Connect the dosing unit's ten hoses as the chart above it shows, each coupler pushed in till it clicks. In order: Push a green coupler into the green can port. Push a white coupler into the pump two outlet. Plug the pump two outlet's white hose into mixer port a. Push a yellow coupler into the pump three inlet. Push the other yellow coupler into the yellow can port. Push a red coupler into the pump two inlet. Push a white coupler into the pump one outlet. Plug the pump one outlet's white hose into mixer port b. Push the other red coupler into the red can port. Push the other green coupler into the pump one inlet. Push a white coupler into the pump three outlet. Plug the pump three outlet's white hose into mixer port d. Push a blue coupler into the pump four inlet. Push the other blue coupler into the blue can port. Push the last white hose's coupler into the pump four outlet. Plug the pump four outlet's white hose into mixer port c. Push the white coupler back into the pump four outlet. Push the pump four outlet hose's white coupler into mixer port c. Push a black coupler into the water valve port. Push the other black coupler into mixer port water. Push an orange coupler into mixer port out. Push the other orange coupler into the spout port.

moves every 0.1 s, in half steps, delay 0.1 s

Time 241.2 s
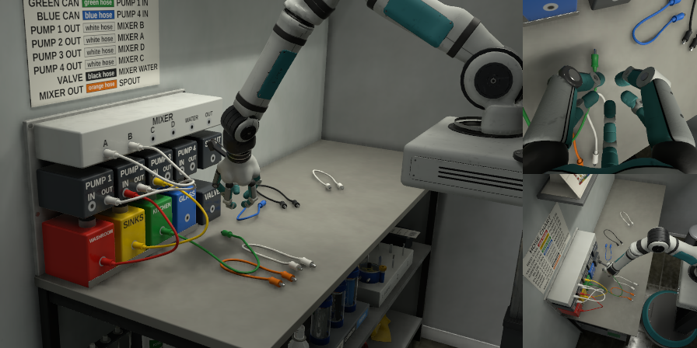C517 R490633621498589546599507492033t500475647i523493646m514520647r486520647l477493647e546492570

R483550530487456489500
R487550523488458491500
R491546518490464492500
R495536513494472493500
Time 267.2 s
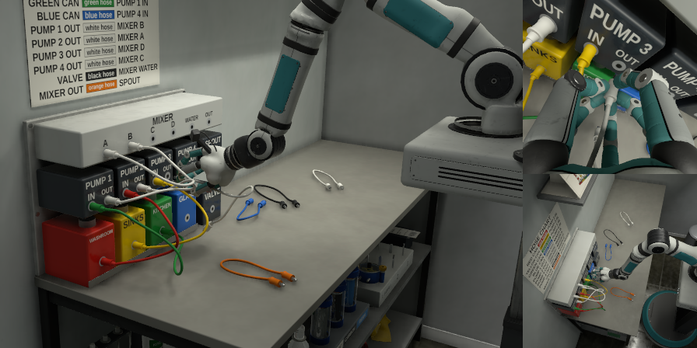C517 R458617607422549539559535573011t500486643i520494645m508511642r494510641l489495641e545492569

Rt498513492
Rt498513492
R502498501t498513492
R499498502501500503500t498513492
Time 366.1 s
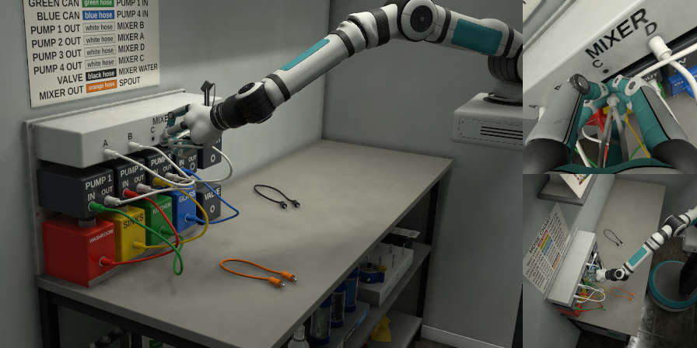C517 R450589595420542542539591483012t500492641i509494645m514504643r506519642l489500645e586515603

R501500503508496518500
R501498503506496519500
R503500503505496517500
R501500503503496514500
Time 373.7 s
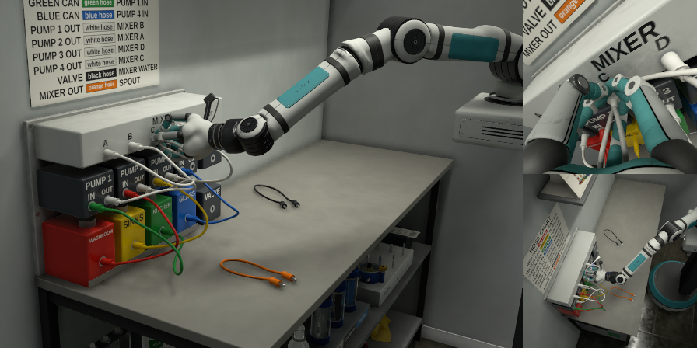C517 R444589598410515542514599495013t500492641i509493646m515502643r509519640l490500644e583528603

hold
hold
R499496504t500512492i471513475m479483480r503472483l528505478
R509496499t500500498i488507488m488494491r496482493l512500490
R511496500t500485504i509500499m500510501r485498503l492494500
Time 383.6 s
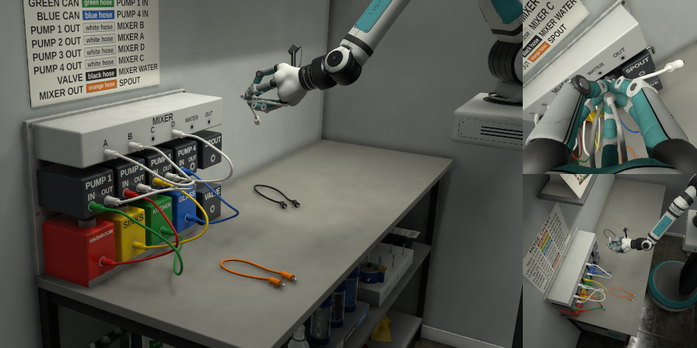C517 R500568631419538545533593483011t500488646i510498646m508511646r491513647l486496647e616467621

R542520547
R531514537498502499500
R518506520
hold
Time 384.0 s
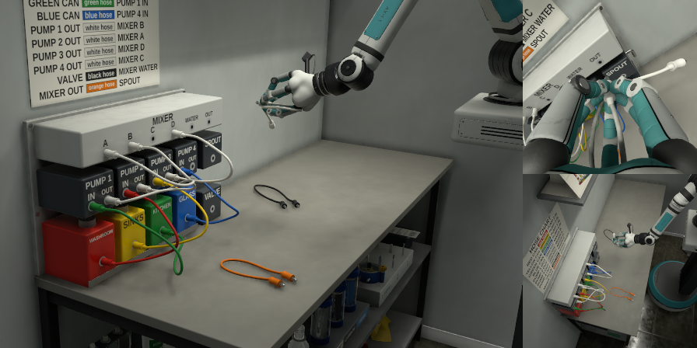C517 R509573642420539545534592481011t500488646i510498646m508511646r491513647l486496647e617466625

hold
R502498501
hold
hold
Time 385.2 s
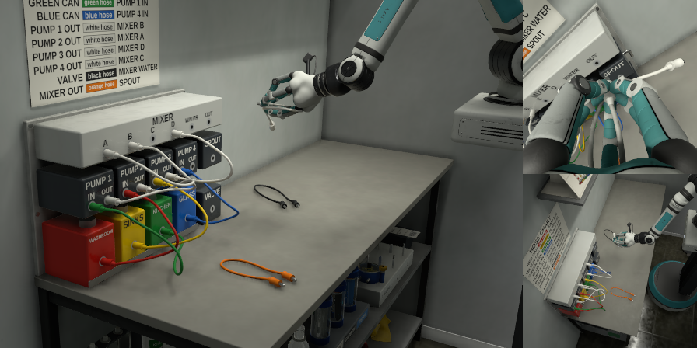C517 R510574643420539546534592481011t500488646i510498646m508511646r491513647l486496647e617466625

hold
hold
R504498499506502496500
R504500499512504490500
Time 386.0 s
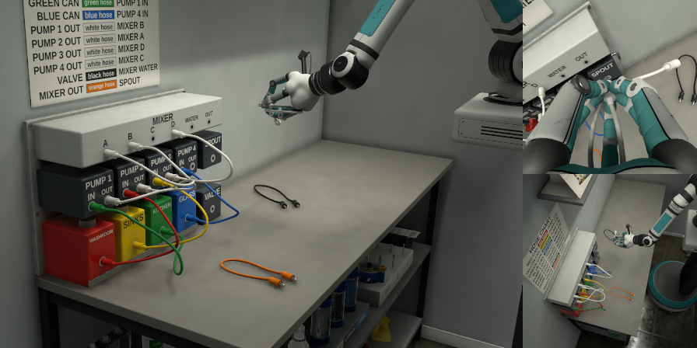C517 R510575643430544556548587491011t500488646i510498646m507511646r491513647l486496647e616467623

R504502501513512460500
R506502502506510460500
R506502502499508457500
R506500502492506457500
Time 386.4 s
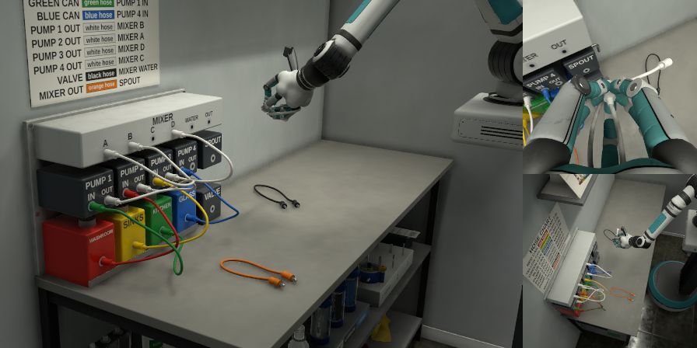C517 R511576644451558565572569492011t500488646i510498646m507511646r491513647l486496647e614469621

R504500501486502457500
R505502504482498457500
R504502506474494461500
R505502504471490464500
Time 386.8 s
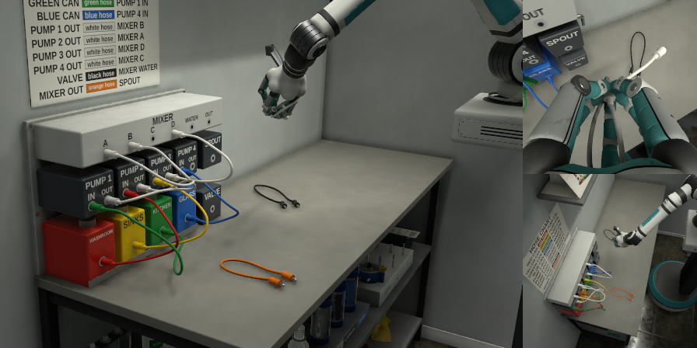C517 R512578644474578557590541486011t500488646i510498646m507511646r491513647l486495647e611470623

R505500504469488469500
R505500504468488476500
R505498504474490484500
R503498503482492491500
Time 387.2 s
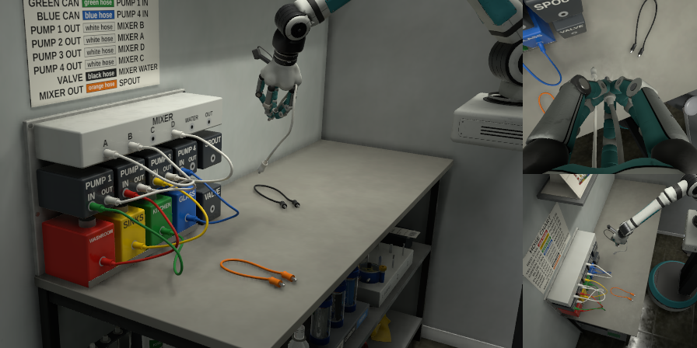C517 R513579644488593535597518487011t500488646i510498646m507511646r491513647l486495647e610471629

R504498501491496495500
hold
hold
hold
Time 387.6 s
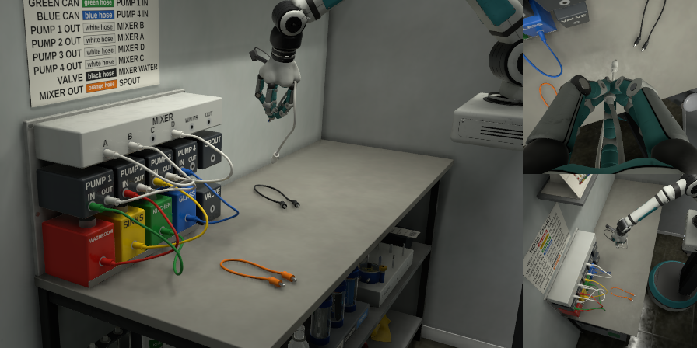C517 R513579644490595530598514488011t500488646i510498646m507511646r491513647l486495647e609471631

hold
hold
hold
hold
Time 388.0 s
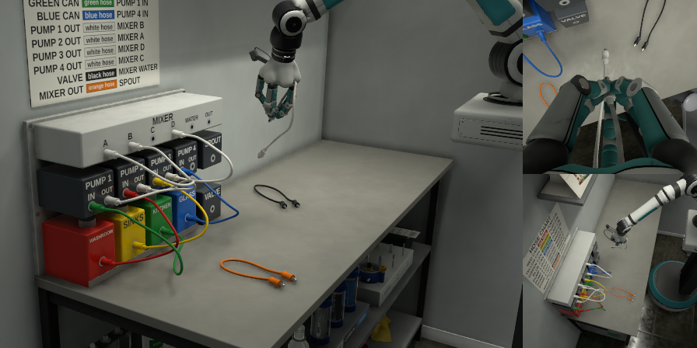C517 R513579644490595530598514488011t500488646i510498646m507511646r491513647l486495647e609471631

hold
hold
hold
hold
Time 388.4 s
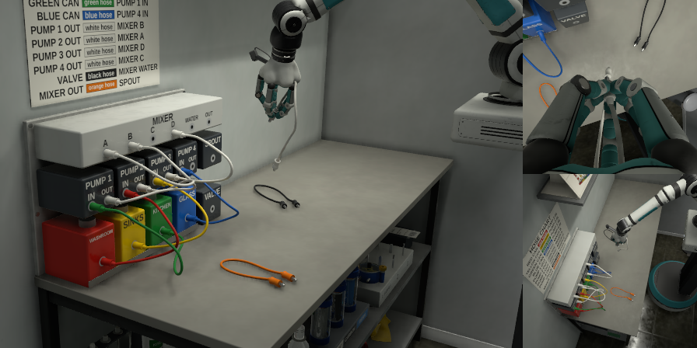C517 R513579644490595530598514488011t500488646i510498646m507511646r491513647l486495647e609471631

hold
hold
hold
hold
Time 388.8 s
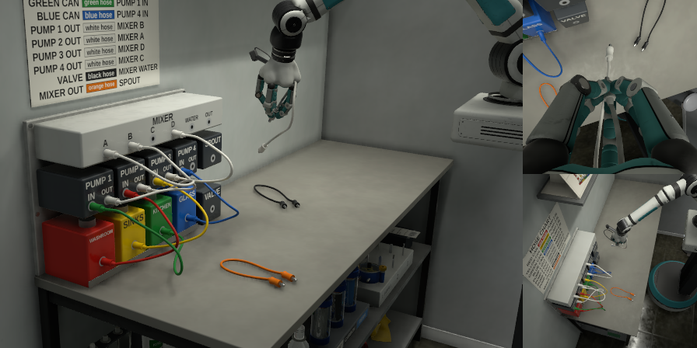C517 R513579644490595530598514488011t500488646i510498646m507511646r491513647l486495647e609471631

hold
hold
hold
hold
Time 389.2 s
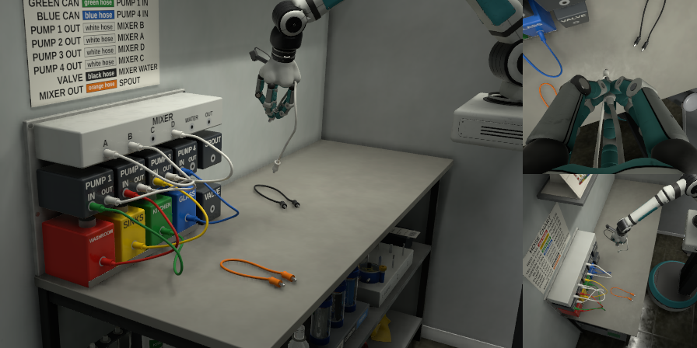C517 R513579644490595530598514488011t500488646i510498646m507511646r491513647l486495647e609471631

hold
hold
hold
hold
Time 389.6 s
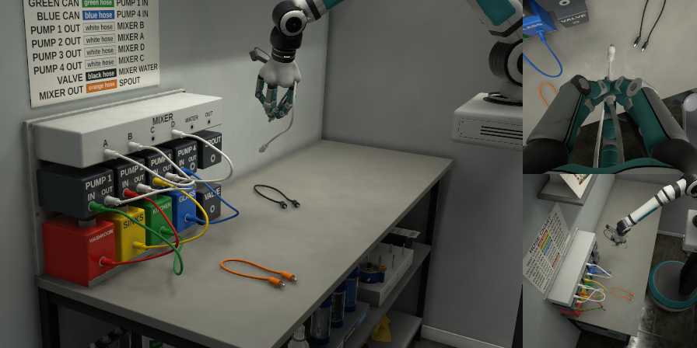C517 R513579644490595530598514488011t500488646i510498646m507511646r491513647l486495647e609471631

hold
hold
hold
hold
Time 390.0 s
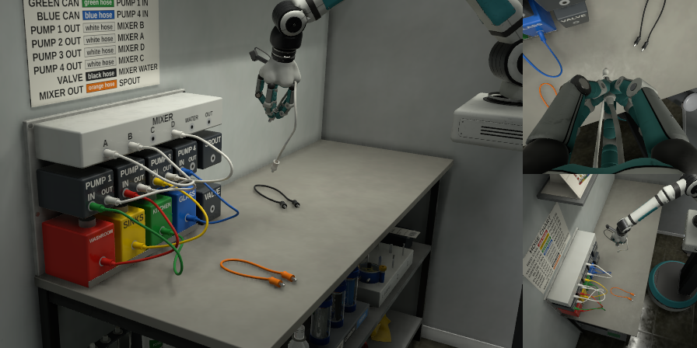C517 R513579644490595530598514488011t500488646i510498646m507511646r491513647l486495647e609471631

hold
hold
hold
hold
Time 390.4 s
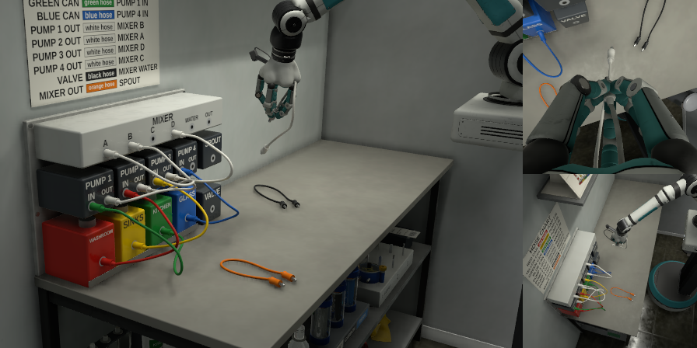C517 R513579644490595530598514488011t500488646i510498646m507511646r491513647l486495647e609471631

hold
hold
hold
hold
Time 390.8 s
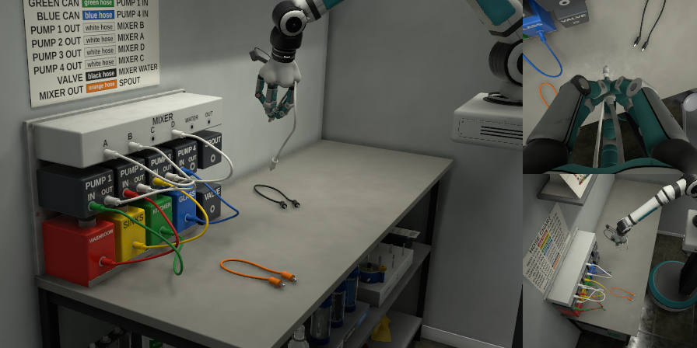C517 R513579644490595530598514488011t500488646i510498646m507511646r491513647l486495647e609471631

hold
hold
hold
hold
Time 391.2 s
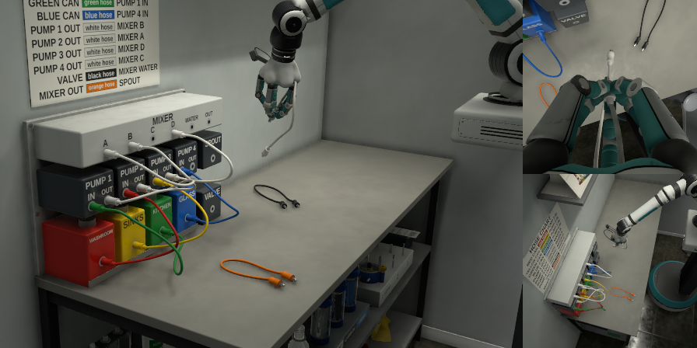C517 R513579644490595530598514488011t500488646i510498646m507511646r491513647l486495647e609471631

hold
hold
hold
hold
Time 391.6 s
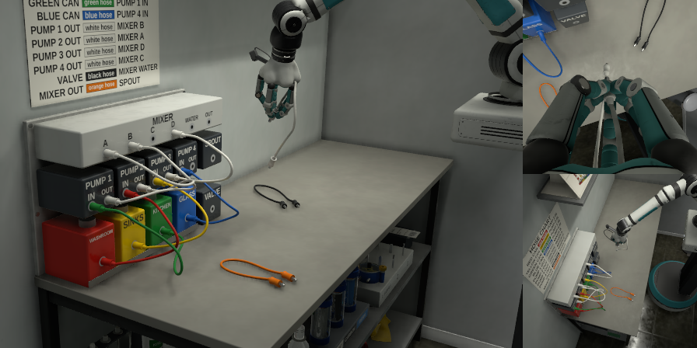C517 R513579644490595530598514488011t500488646i510498646m507511646r491513647l486495647e609471631

hold
hold
hold
hold
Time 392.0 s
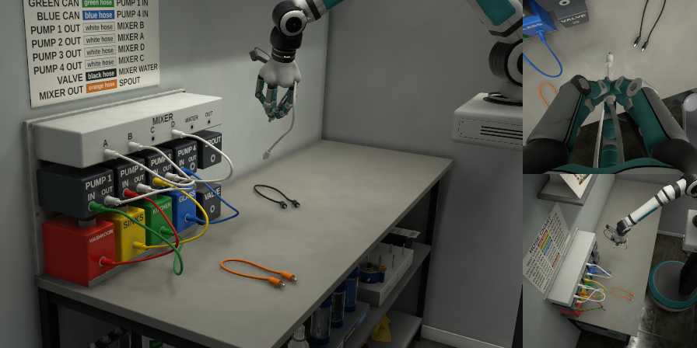C517 R513579644490595530598514488011t500488646i510498646m507511646r491513647l486495647e609471631

hold
hold
hold
hold
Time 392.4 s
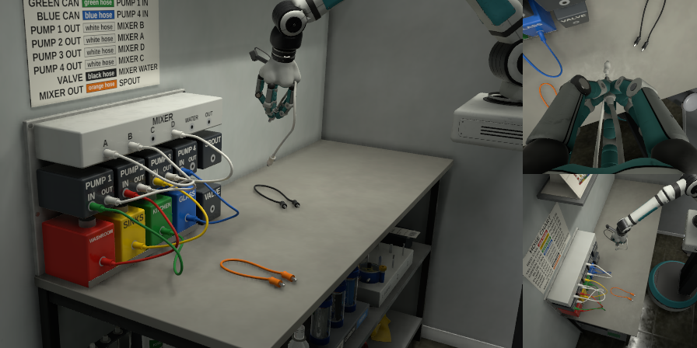C517 R513579644490595530598514488011t500488646i510498646m507511646r491513647l486495647e609471631

hold
hold
hold
hold
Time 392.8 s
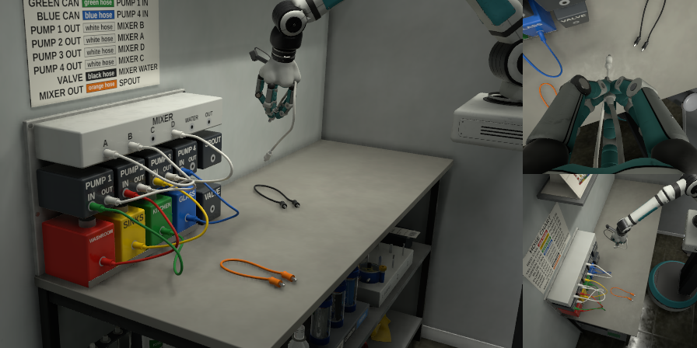C517 R513579644490595530598514488011t500488646i510498646m507511646r491513647l486495647e609471631

hold
hold
hold
hold
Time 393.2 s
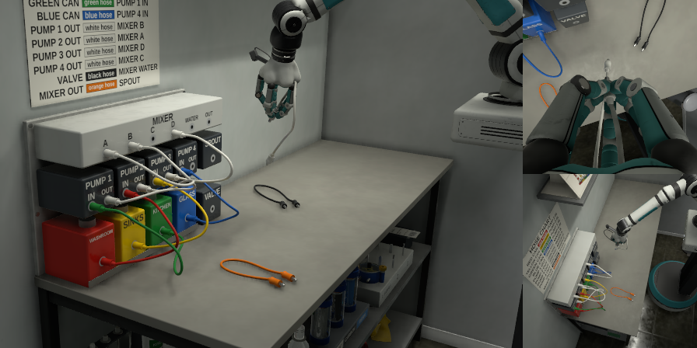C517 R513579644490595530598514488011t500488646i510498646m507511646r491513647l486495647e609471631

hold
hold
hold
hold
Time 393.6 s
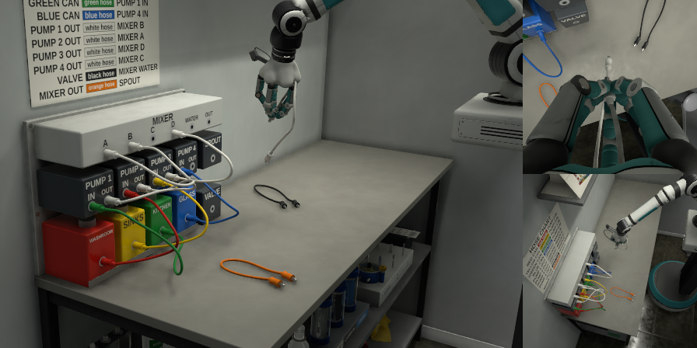C517 R513579644490595530598514488011t500488646i510498646m507511646r491513647l486495647e609471631

hold
hold
hold
hold
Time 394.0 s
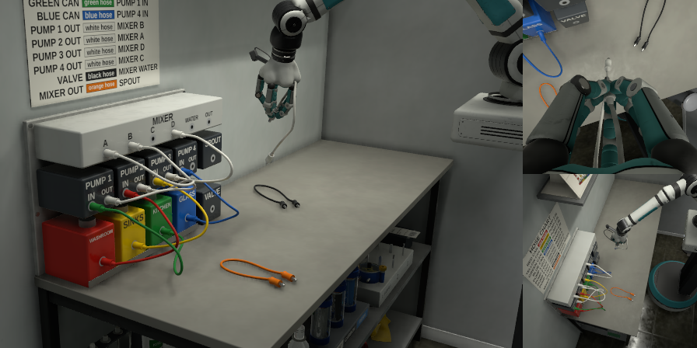C517 R513579644490595530598514488011t500488646i510498646m507511646r491513647l486495647e609471631

hold
hold
hold
hold
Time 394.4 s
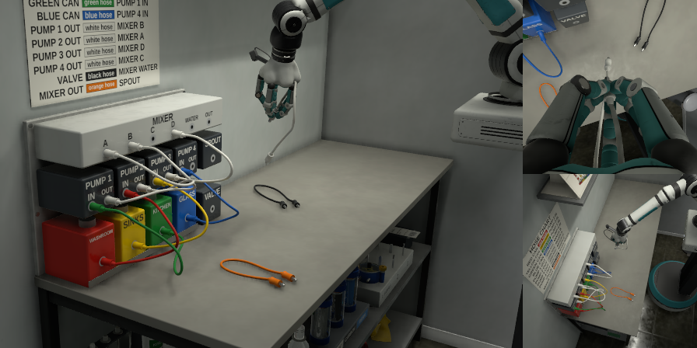C517 R513579644490595530598514488011t500488646i510498646m507511646r491513647l486495647e609471631

hold
hold
R502496501507502505500
R501496498516506510500
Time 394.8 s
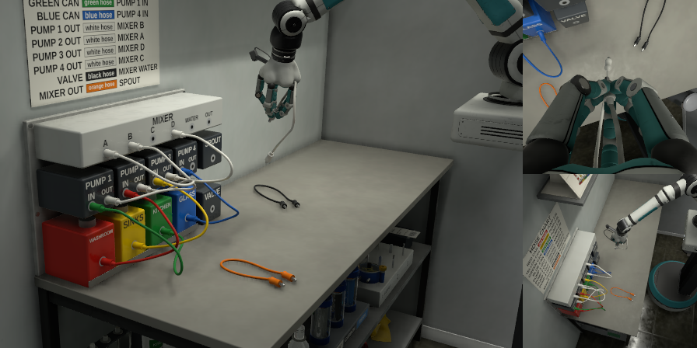C517 R513579644490595530598514488011t500488646i510498646m507511646r491513647l486495647e609471631

R501494496523508513500
R501494498524508515500
R501494498523506519500
R499494497522504521500
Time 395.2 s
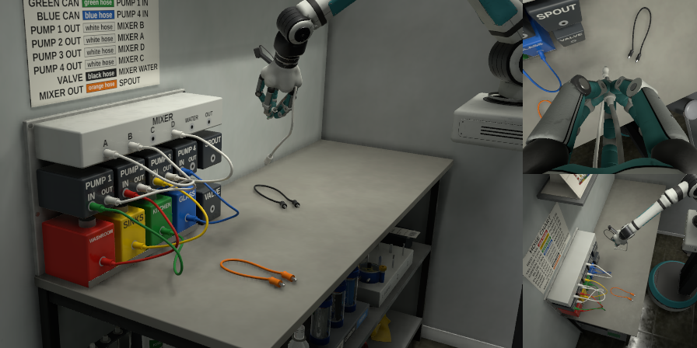C517 R512578644483587546595526486011t500488646i510498646m507511646r491513647l486495647e610471627

R501494498520504520500
R501494498518504521500
R501492498517502523500
R501494498517500523500
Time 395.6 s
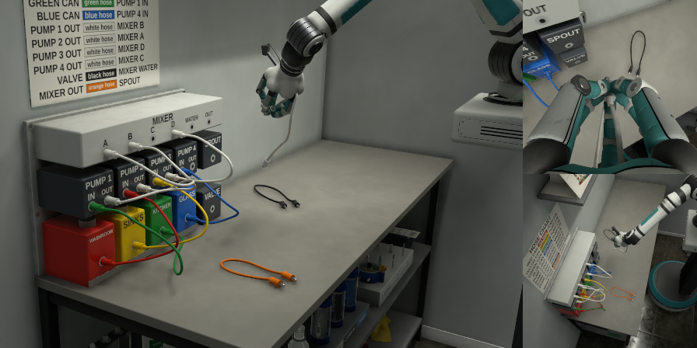C517 R511577643471575559589543488011t500488646i510498646m507511646r491513647l486495647e611470623

R501494498513500524500
R501494498510498525500
R502494501509496527500
R502496501507496526500
